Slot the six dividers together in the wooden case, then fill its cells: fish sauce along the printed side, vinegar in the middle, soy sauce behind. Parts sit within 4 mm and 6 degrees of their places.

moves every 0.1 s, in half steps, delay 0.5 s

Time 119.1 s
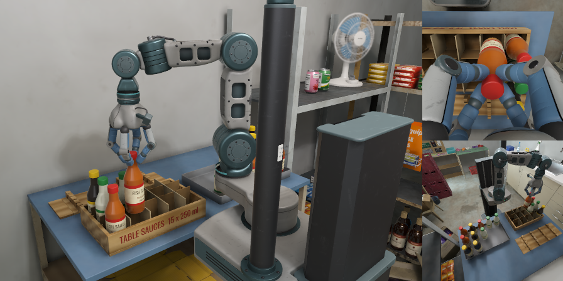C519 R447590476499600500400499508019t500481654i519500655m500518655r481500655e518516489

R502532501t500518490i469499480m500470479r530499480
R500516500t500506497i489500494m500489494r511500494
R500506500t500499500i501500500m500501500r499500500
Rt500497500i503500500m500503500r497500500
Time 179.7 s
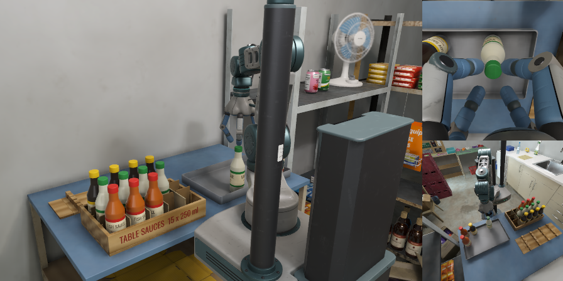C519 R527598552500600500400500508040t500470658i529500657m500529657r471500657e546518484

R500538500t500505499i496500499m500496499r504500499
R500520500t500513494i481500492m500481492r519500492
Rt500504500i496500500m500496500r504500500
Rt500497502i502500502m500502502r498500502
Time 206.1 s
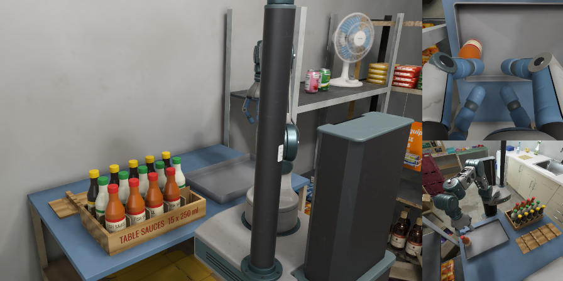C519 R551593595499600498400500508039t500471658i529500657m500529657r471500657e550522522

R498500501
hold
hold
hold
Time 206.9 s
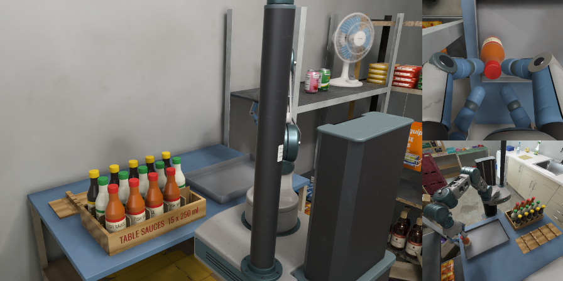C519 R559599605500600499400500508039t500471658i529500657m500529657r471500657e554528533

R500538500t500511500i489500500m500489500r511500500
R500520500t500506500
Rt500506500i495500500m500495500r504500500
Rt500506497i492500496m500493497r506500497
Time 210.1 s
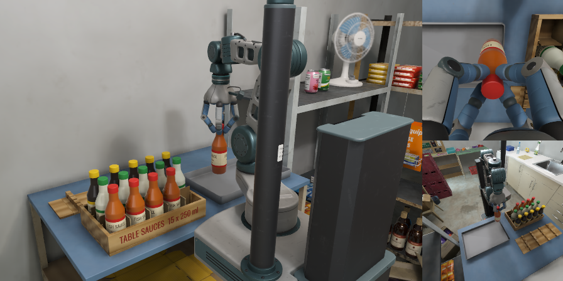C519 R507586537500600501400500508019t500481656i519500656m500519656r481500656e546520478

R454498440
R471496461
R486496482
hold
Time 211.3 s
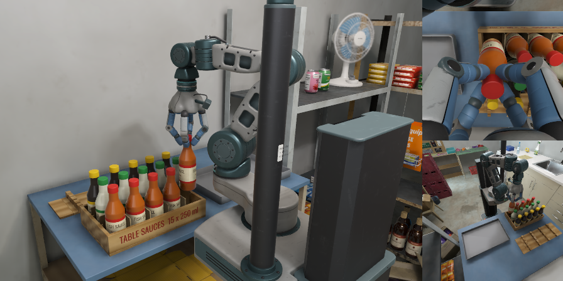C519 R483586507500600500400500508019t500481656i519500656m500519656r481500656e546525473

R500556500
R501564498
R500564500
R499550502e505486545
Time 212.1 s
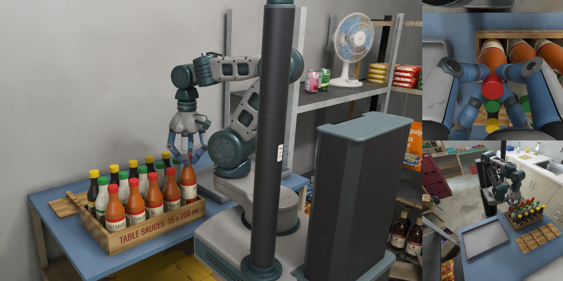C519 R483603507501600499400501508019t500481656i519500656m500519656r481500656e545525472

Rt500495500i505500500m500505500r495500500
Rt500491500i509500500m500508500r491500500
R501500498r490500501
Rr495500501
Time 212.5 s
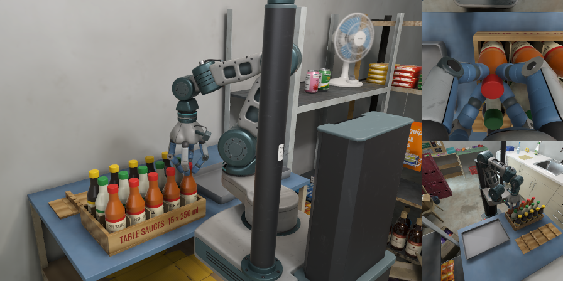C519 R483610507500600500400500508021t500480657i519500657m500520657r480500656e547521483

R500496500t500499501m500502501r499500501
R500484500e507500506
R500466500e514500510
R501436502i500500501e519502505
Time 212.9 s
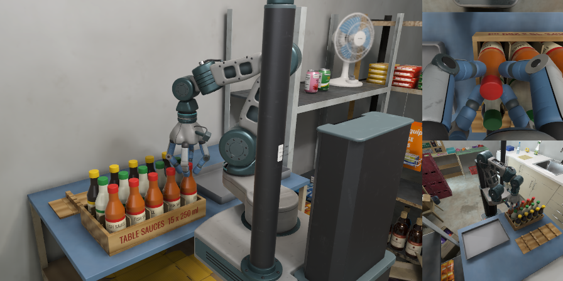C519 R483610507500600500400500508034t500473657i526500657m500526657r473500656e547521484

R505414503e521506497
R517418513e520506493
R534438529t500494500i505500500m500506500r495500500e521504489
R555466550t500488500i511500500m500512500r489500500e527504484
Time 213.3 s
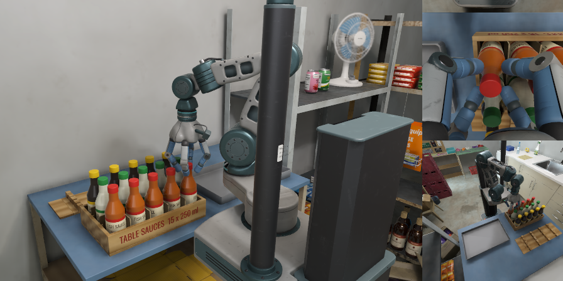C519 R483608506500600500400500508040t500470658i530500657m500529658r470500657e548521484

R573488562e530502479
R581498569e526498478
R578500566e519496482
R559500551e511496490
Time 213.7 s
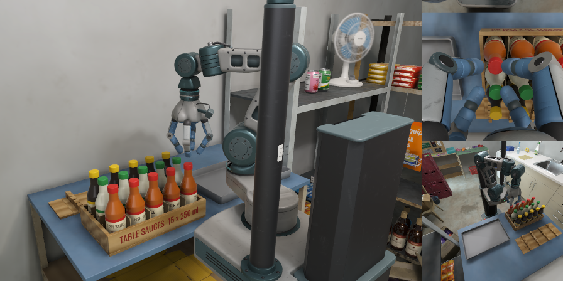C519 R486591509500600500400500508040t500470658i530500658m500530658r470500657e553522484

R537500531e507496496
R517500515e504498501
hold
hold
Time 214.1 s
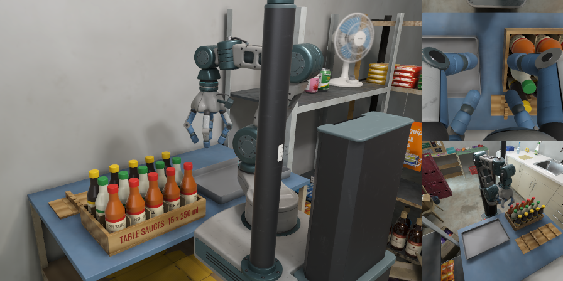C519 R501589522500600499400500508063t500459658i540500658m500541658r460500658e559523480

hold
hold
hold
hold
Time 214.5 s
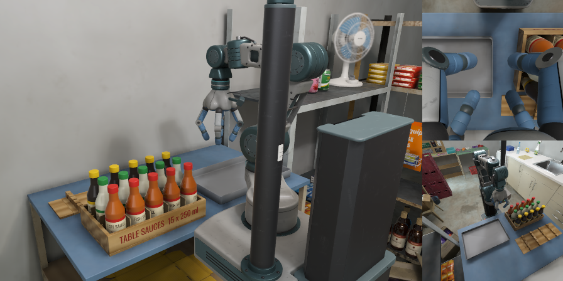C519 R508589528500600499400500508064t500459658i541500658m500541658r459500658e560522478

hold
hold
hold
hold
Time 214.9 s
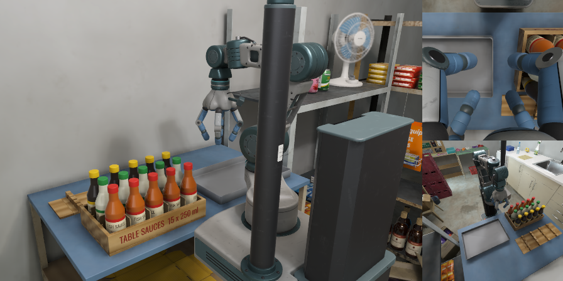C519 R508589528500600500400500508064t500459658i541500658m500541658r459500658e560522478

hold
hold
hold
hold
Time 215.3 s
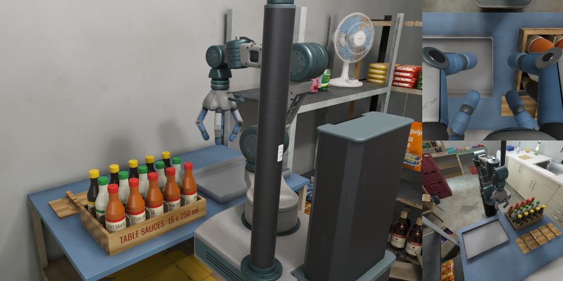C519 R508589528500600500400500508064t500459658i541500658m500541658r459500658e560522478

hold
hold
hold
hold
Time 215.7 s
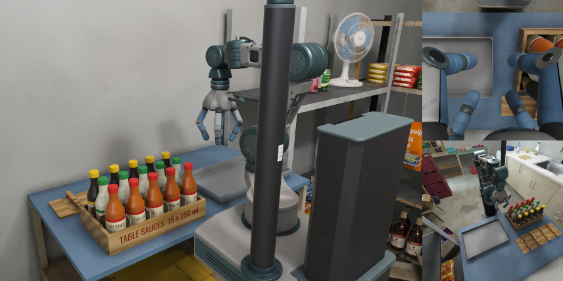C519 R508589528500600500400500508064t500459658i541500658m500541658r459500658e560522478

done
